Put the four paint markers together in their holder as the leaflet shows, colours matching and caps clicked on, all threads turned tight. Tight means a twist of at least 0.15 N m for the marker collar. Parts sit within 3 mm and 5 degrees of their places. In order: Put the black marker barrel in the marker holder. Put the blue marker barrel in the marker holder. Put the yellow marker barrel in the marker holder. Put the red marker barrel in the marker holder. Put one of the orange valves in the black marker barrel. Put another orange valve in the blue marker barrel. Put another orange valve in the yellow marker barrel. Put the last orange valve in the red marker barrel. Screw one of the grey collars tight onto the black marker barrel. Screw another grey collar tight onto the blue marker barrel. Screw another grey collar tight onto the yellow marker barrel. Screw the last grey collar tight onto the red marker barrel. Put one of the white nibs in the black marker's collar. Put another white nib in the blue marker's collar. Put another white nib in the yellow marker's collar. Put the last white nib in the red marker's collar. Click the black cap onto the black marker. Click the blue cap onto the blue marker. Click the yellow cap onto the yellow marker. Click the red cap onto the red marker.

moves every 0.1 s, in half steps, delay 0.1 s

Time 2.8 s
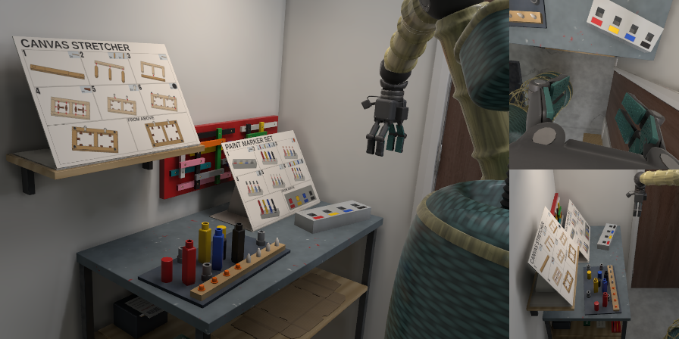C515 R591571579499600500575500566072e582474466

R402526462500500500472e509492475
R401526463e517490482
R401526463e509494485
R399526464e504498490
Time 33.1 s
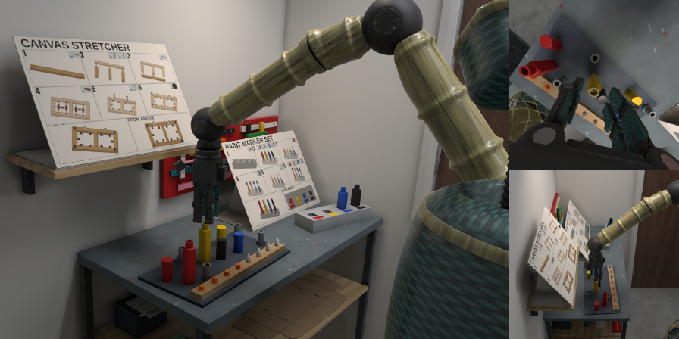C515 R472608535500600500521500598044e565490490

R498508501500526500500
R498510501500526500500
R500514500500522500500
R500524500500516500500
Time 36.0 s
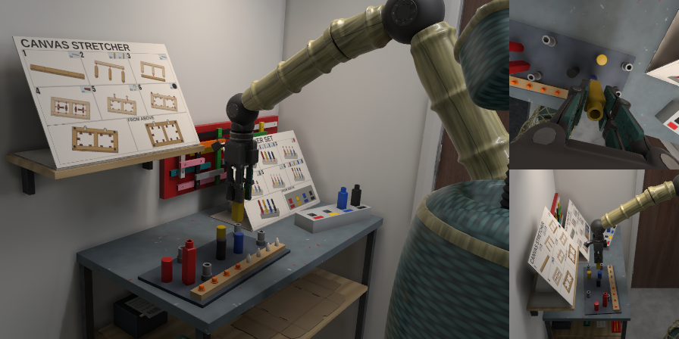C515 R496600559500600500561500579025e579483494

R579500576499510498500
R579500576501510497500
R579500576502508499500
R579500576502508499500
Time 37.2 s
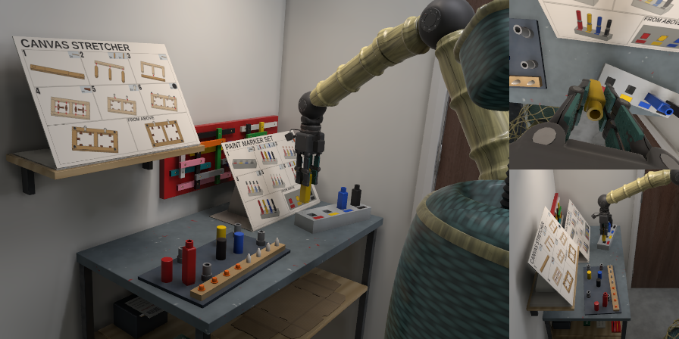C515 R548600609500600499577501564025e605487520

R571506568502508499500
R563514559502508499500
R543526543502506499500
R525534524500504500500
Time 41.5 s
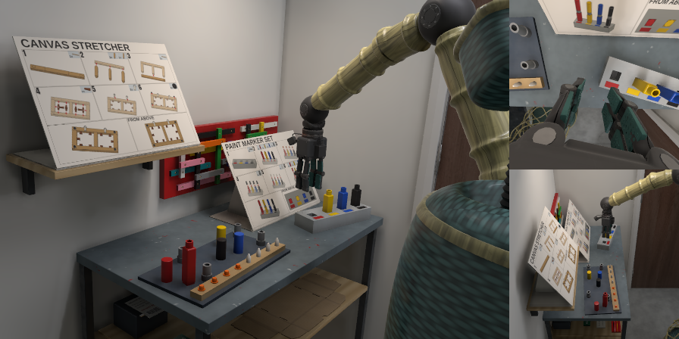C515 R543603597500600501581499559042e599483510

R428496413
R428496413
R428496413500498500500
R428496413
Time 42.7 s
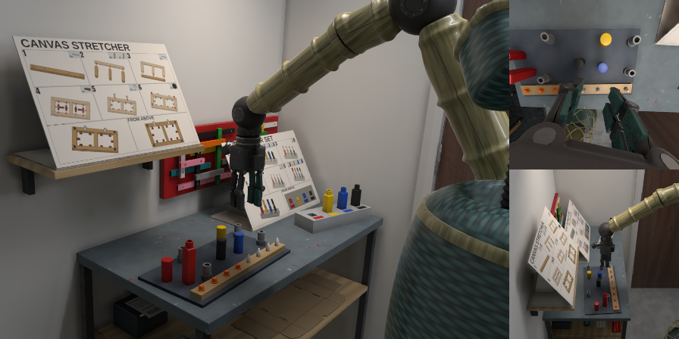C515 R493601538501600501579499561045e573480476

R426496414e493506509
R426496414e489508509
R428498415e484512513
R433504420501498502500e482516520
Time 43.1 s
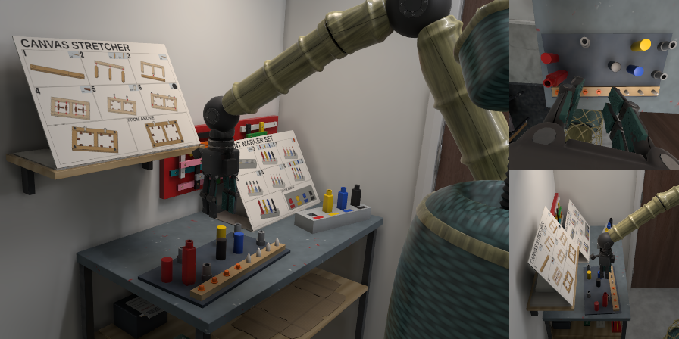C515 R477600520501600500579499562045e570482477

R441512429e478518520
R458524450e478520524
R475534469e482520531
R488532487
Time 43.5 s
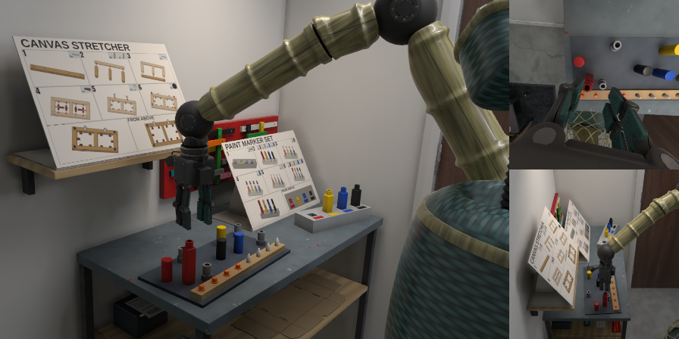C515 R465603506501600501578499562045e566486482

R497522497
R499510498
R500504500
hold
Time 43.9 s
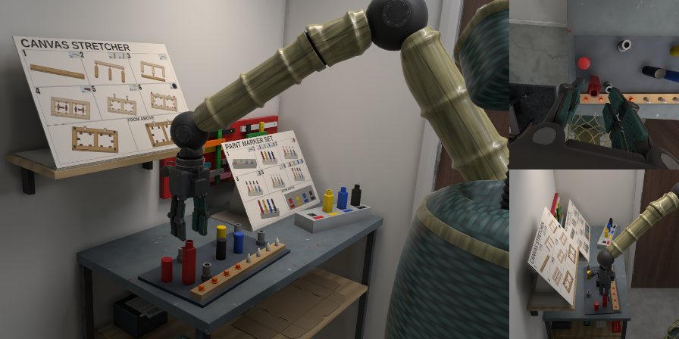C515 R464608505500600500578500562045e564488483

hold
hold
hold
hold
R501512497
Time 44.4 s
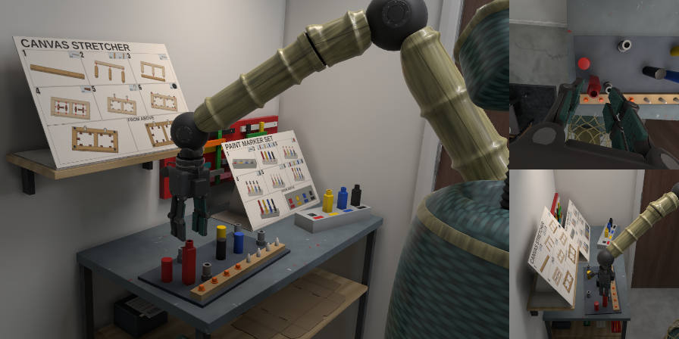C515 R464608506500600500578500562045e564488483

R503526497
R503542497
R502552499
R500550500
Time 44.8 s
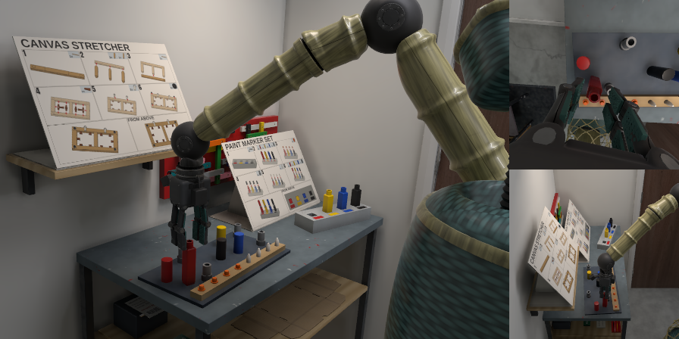C515 R465614505500600500578500562044e562489483

R500542500
R502528499
R502516499
hold
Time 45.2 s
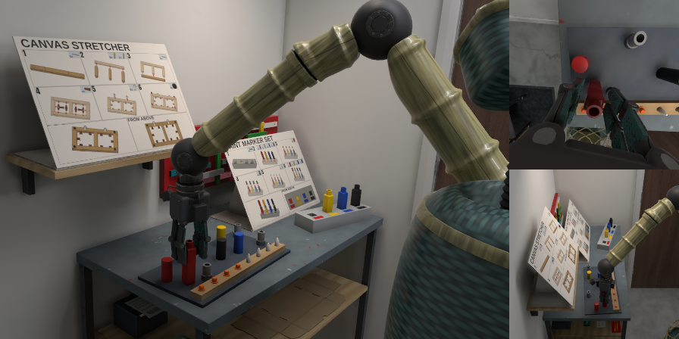C515 R465623505500600500578500562045e558492484

R499502498
R499500498500500500471
hold
hold
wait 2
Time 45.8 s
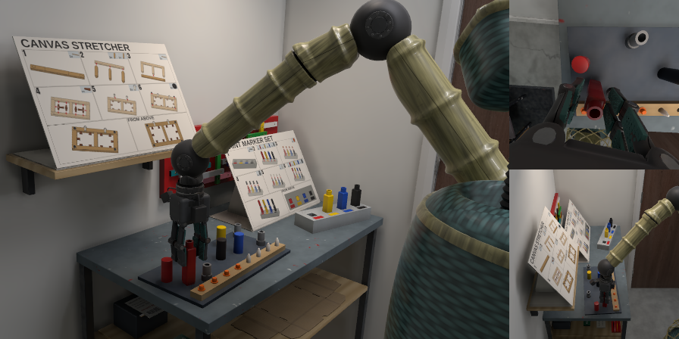C515 R465623505500600500578500562045e558493484

hold
hold
hold
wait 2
R500486500
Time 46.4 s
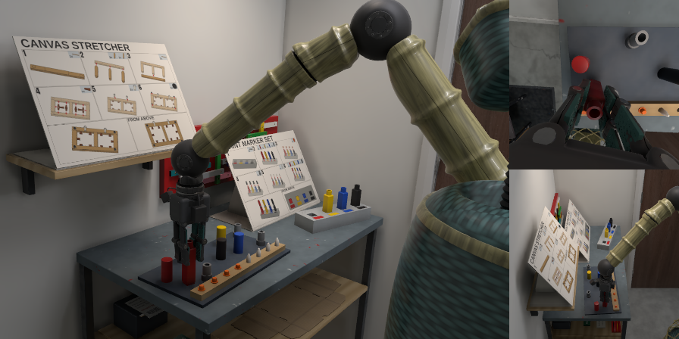C515 R465623505500600500578500562025e558493484

R501468502
R504444505
R510428513
R527430534
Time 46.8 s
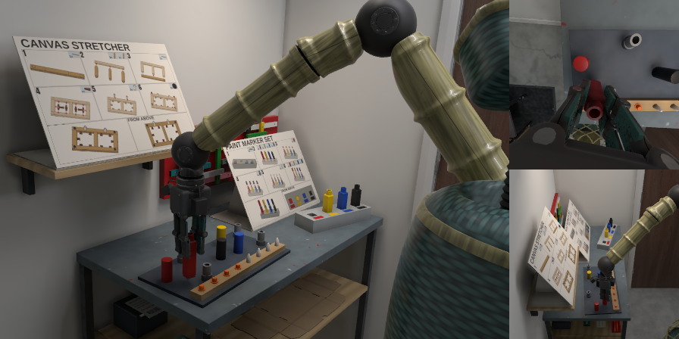C515 R465615506500600500578500562025e563488483

R543440558499502498500e557474533
R556458574
R562470583
R564480582500502500500
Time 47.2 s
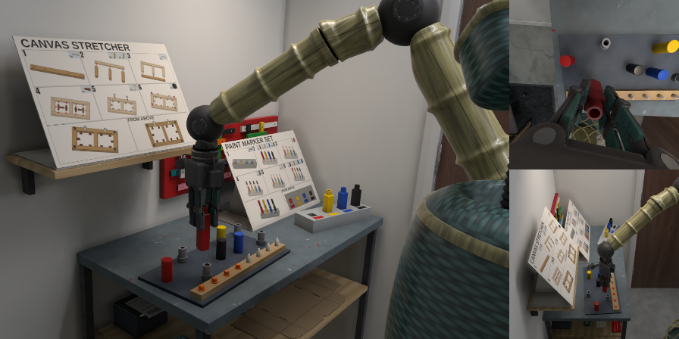C515 R476603519500600500579500562025e576484491

R564486582
R565494586
R565496586
R564498584e550500544
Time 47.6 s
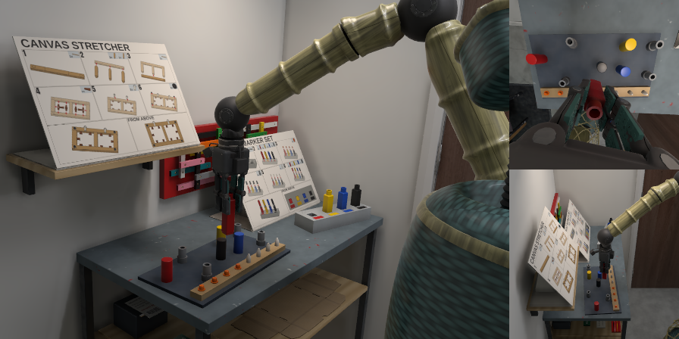C515 R490601537500600500579500561025e587482500

R566498583500502500500
R567500585
R565500586
R563500585
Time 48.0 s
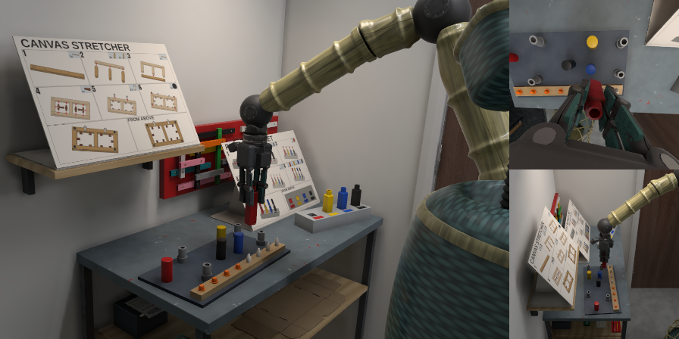C515 R505601556499600499580501560025e599483509

R564498584502502499500e544508538
R564498584e544510538
R564498584e544512538
R564500584e541516537
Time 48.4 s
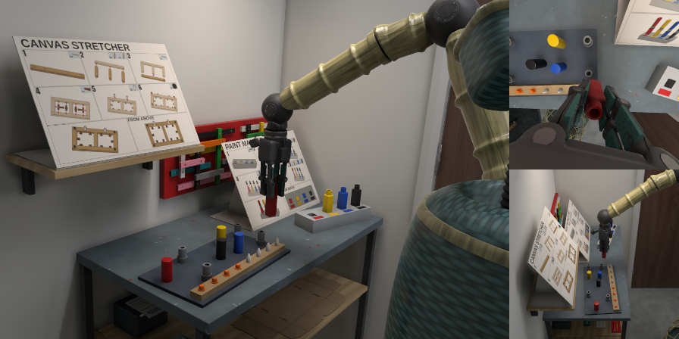C515 R519600574499600500580501560025e609485518

R564500584501502497500e539516536
R564500584
R564500584
R564500584
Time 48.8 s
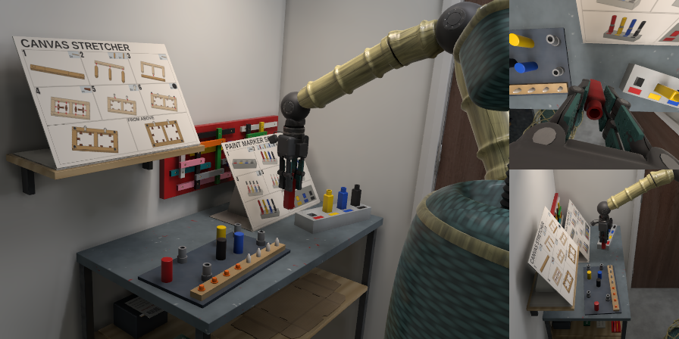C515 R534601592500600500581500559025e618489526

R563502585
R558508578500502500500
R551514566e529526534
R535526544e518522527
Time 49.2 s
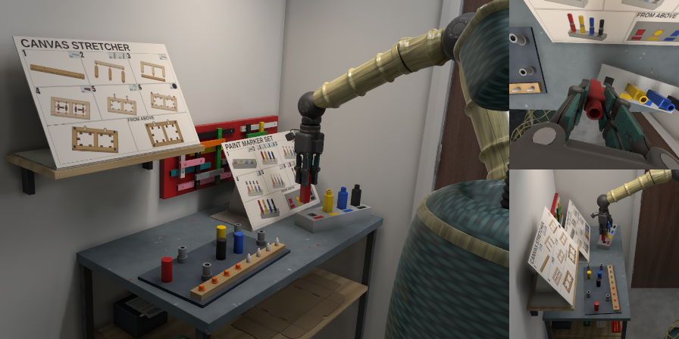C515 R547602610500600499581501558025e625495534

R519534525e506518521
R506530510
R501520502
R501510497
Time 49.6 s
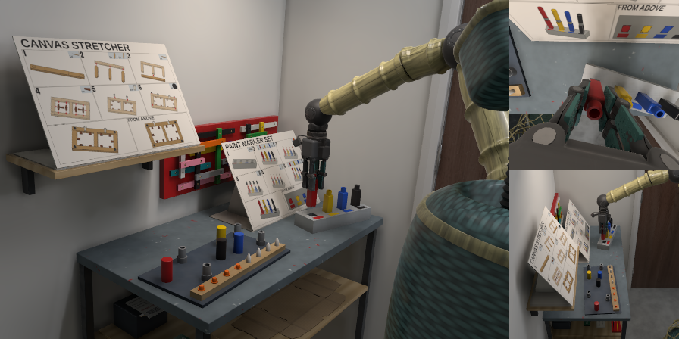C515 R551608615500600499581500558025e625497537

hold
hold
hold
R497498499
hold
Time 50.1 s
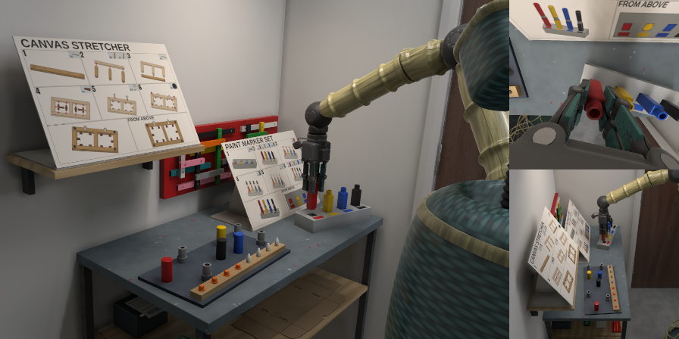C515 R552609615500600500581500558025e625498537

hold
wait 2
R504506494
R509514490501500502500
R508530493
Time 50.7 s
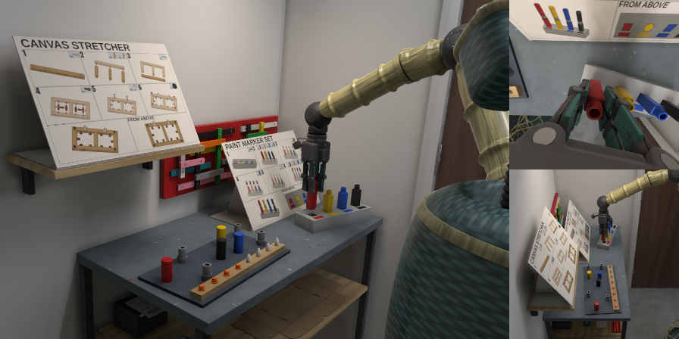C515 R552610615500600499581500558025e625498537

R503542497
R500548500
R500542500
R501528497
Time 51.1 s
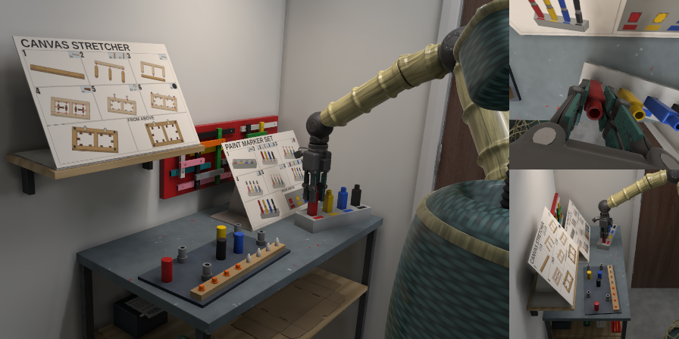C515 R552619614500600500581501558025e624500540

R499516498
R500506500
hold
hold
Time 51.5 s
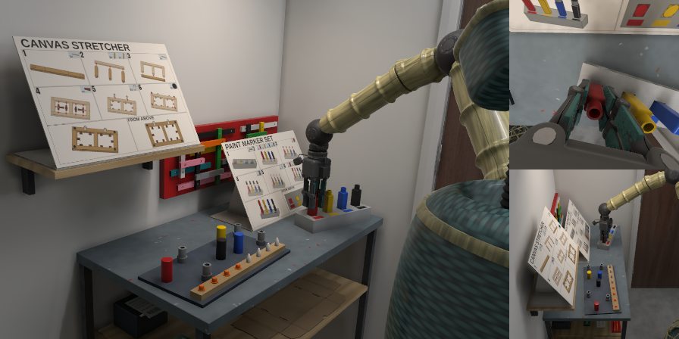C515 R553623614499600500581501558025e624501541

R499498498498500501516
hold
R500500500500500500500
hold
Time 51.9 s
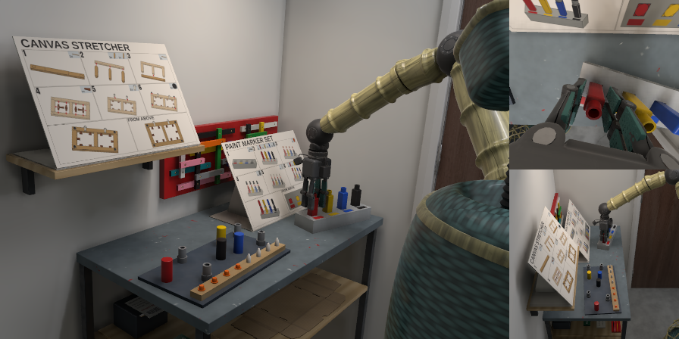C515 R553623614499600499581501558042e624501541

R497496499
R499484498
R499468498
R499446498e515484485
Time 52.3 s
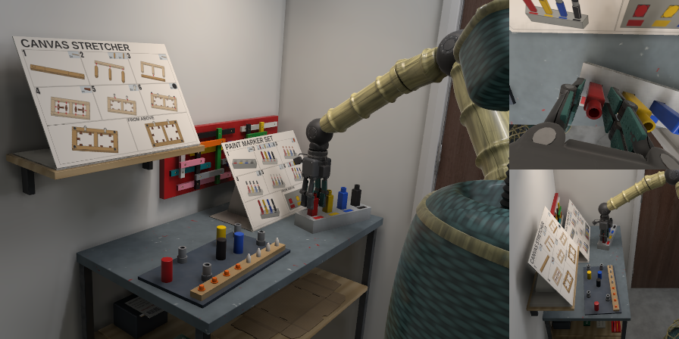C515 R553622614499600499581501558042e624501540

R497430497e518480480
R489434485e509476475
R478452468e497474471
R461478442e483474470
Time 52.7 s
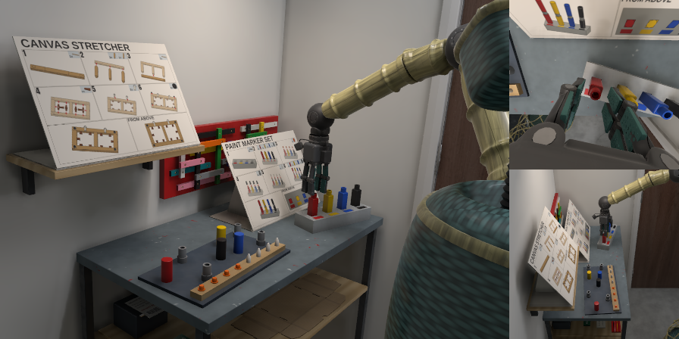C515 R551607611499600499581501558041e626495534

R449500423e472476468
R446512414e462478466
R443514413500502500483e460478465
R441514409e458480465
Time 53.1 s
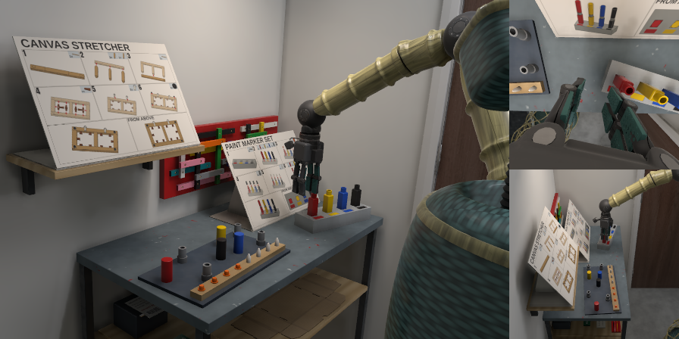C515 R540608595499600499581501558041e619490527

R441514409500500500500e456482466
R442516411e456486466
R442514411e454488467
R442514411e453488465
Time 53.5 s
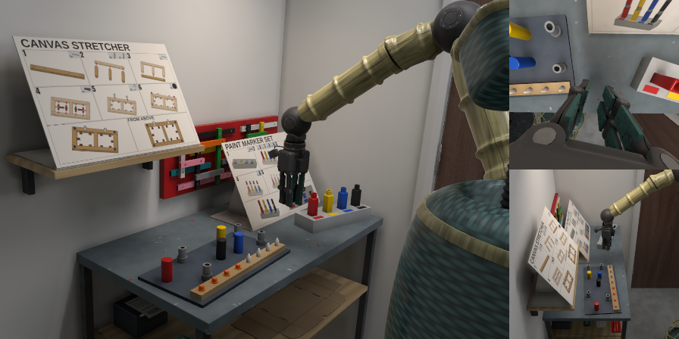C515 R529611578500600500582500558025e611487521

R442514411e451490466
R442516411500500500500e451492464
R442516411e450494462
R442516411e449496460
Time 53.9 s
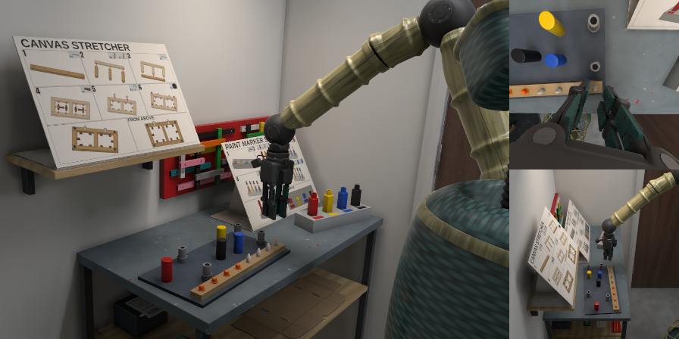C515 R516614559500600500582500558024e600484513

R442514411e449498460
R442514411500502500500e449500460
R443516413e449502460
R447522418e448506463
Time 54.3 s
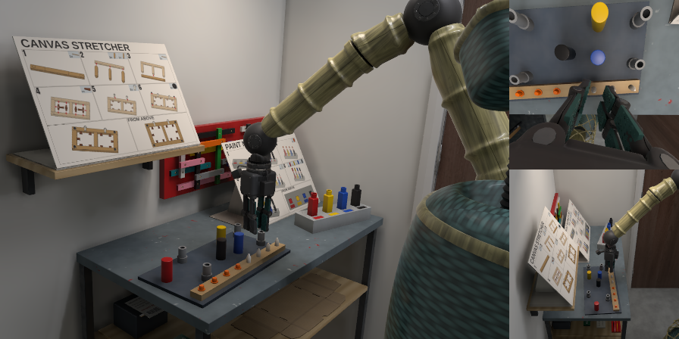C515 R501618538500600501582499557024e585484501

R453528428e450510468
R469536450e458514482
R482540471e467514494
R494534490
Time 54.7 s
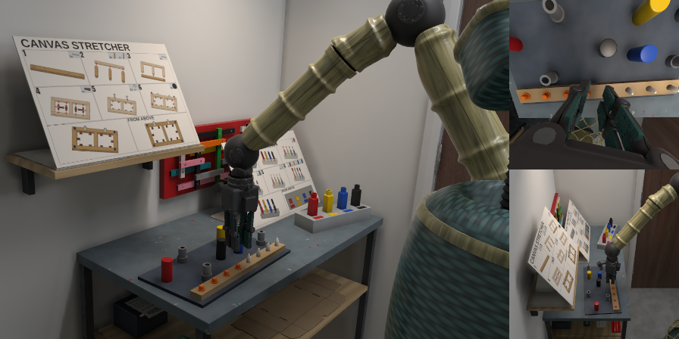C515 R493624525500600501582499557024e577485496

R499522498
hold
R500502500
hold
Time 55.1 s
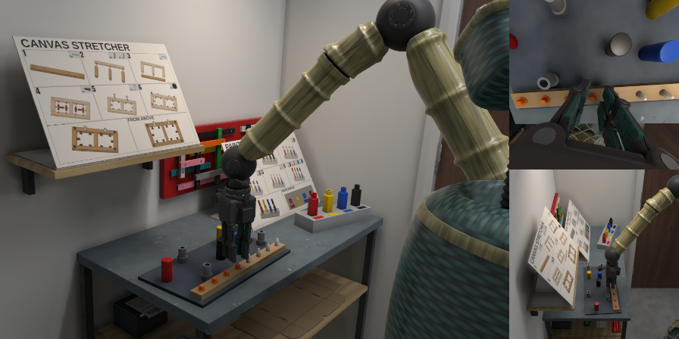C515 R492629524500600500582500557024e573487497

hold
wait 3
R500512500
R498526501
R498528501
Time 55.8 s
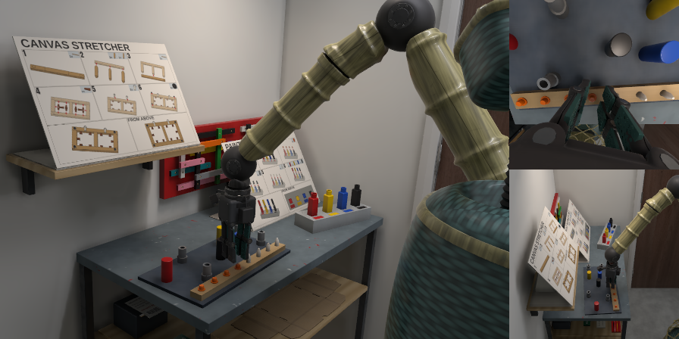C515 R492631524500600500582500557025e572489498

R500520500
R502508499
hold
hold
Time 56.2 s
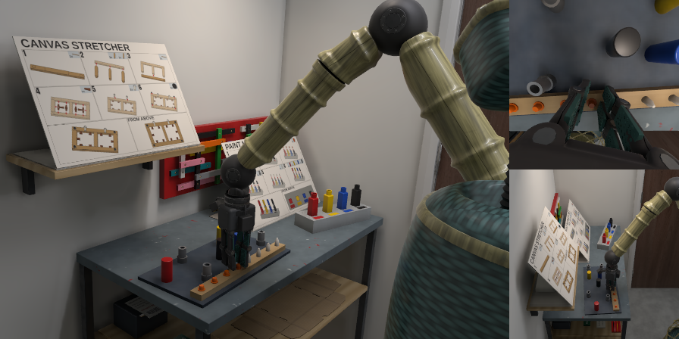C515 R492634524500600500582500557024e570490498

R500500500500500500476
hold
hold
hold
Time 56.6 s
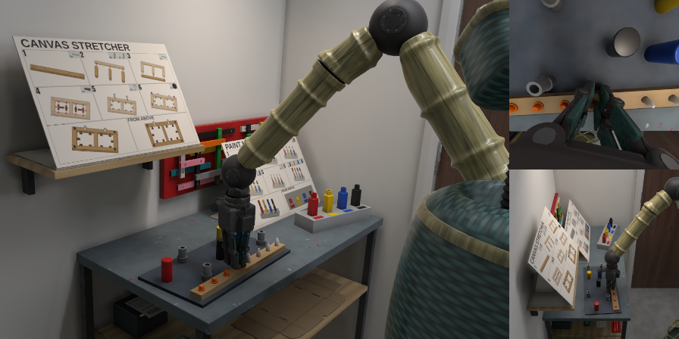C515 R492634524500600500582500557011e570490498

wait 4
R500484500
R500466500
R504448505
R513440516
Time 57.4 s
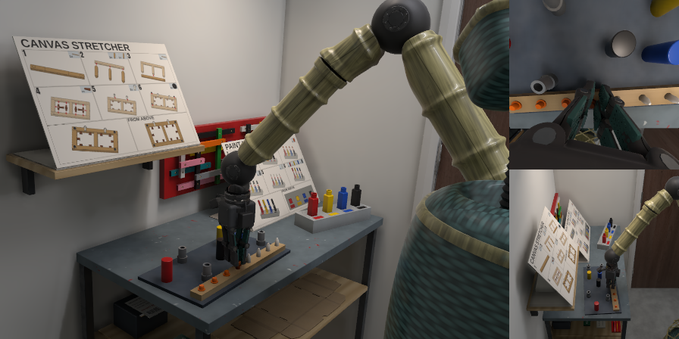C515 R492630524500600500582500557011e574487497

R533444543
R552452565
R565464579500502500500e569488541
R568474587
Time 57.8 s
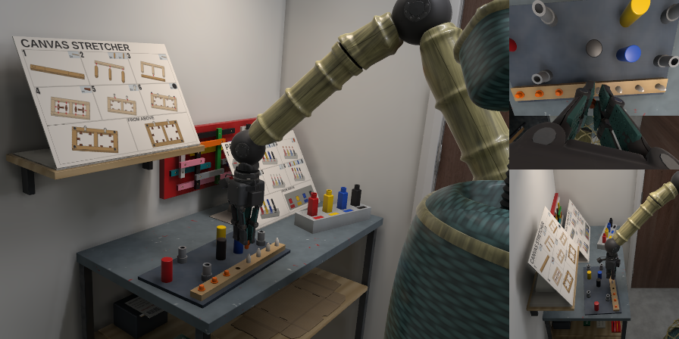C515 R500618534500600500582500557011e588483502

R568480587499502498500
R568480587
R568480587
R570482588
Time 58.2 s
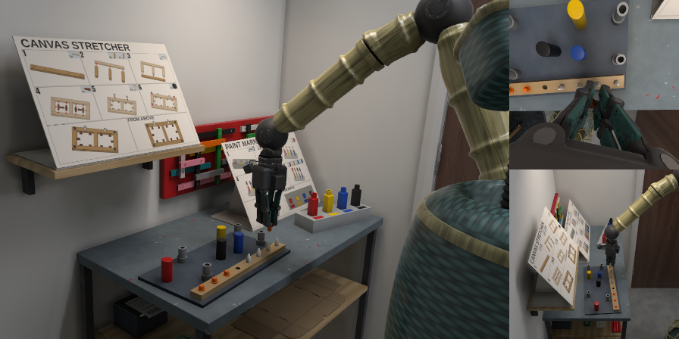C515 R515613553500600499583500556011e601482510

R570482586502502499500e559504534
R568482587
R568480587
R568480587
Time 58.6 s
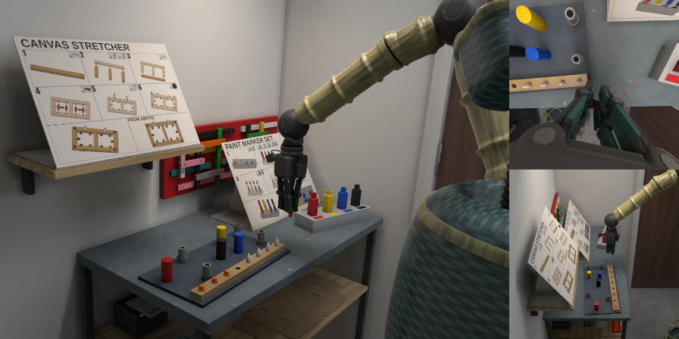C515 R531610572500600500583500555011e615484518

R568482587
R569482589502502499500e554516532
R569480589
R570480586
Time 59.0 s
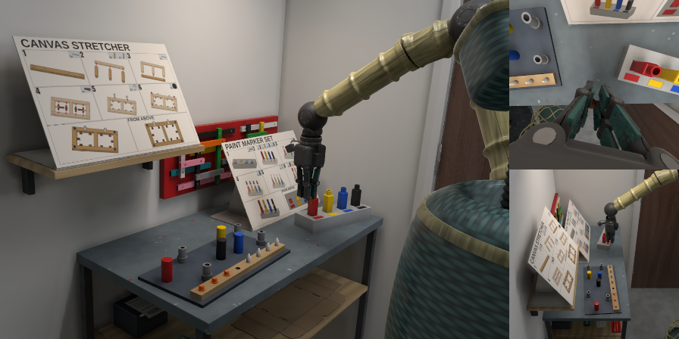C515 R547606591500600500584500554011e626487525

R567480585
R568480587
R568482587500502500500e541524533
R568482587e540528534
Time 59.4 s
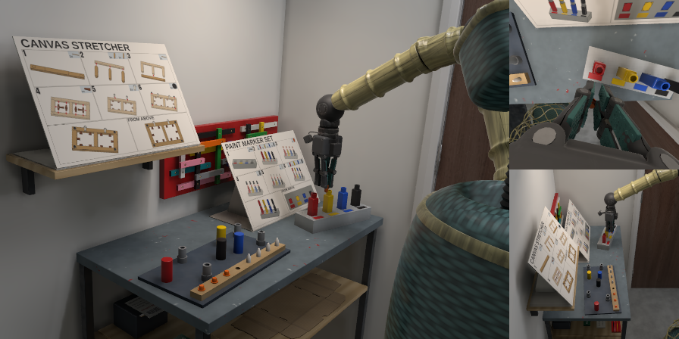C515 R560602608500600500584500554011e633490529

R568482587e533528532
R568482587e527528530
R568480587502502499500e525530531
R567482585e522532532
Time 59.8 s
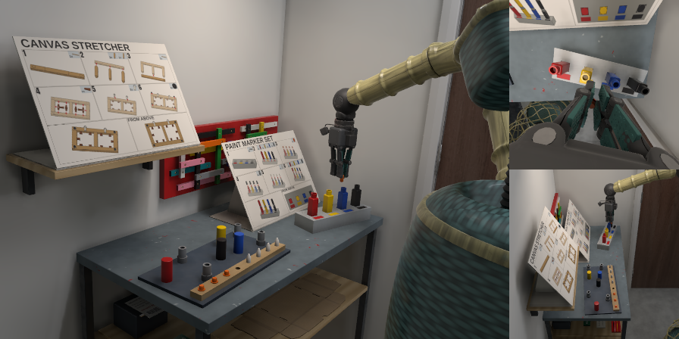C515 R578597629499600499585501553011e643499538

R562490578e517534532
R554500569e511534532
R537514549e506528526
R523526530e502522521
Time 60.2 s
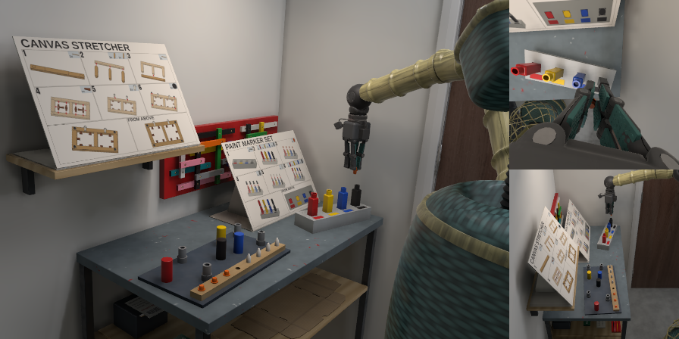C515 R591596645499600499585501553011e647506545

R509528511e499514513
R501522502e499506507
Re499502503
hold
